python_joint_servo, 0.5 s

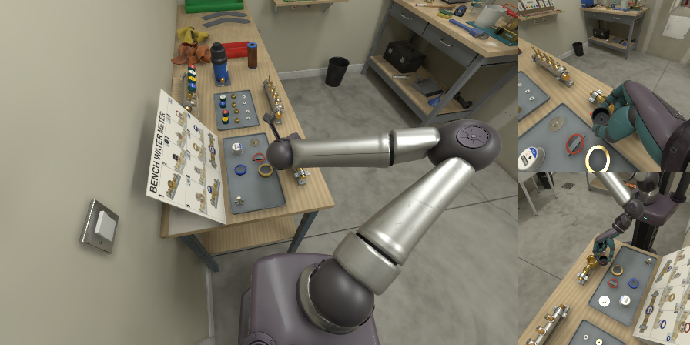R joints 43 61 85 126 61 -80 -19, 533 96 119, 50 34 -80, 56 -83 0, 22, tips 14 19 124, 15 68 125, 6 45 62, -10 43 56, -22 42 51. Torso joints 673. Camera 14 156 688, 57 2 -82, 4 -100 0
arm.servo_j([0.748, 1.061, 1.478, 2.195, 1.061, -1.404, -0.339])
arm.gripper.move(0.022)
arm.move_thumb(0.014, 0.019, 0.124)
arm.move_index(0.015, 0.068, 0.125)
arm.move_middle(0.006, 0.045, 0.062)
arm.move_ring(-0.010, 0.043, 0.056)
arm.move_little(-0.022, 0.042, 0.051)
torso.move(0.673)

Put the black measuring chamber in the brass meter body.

arm.servo_j([0.653, 1.056, 1.428, 2.144, 1.216, -1.692, -0.046])
arm.gripper.move(0.007)
arm.move_thumb(0.015, 0.035, 0.121)
arm.move_index(0.017, 0.054, 0.122)
arm.move_middle(0.006, 0.044, 0.063)
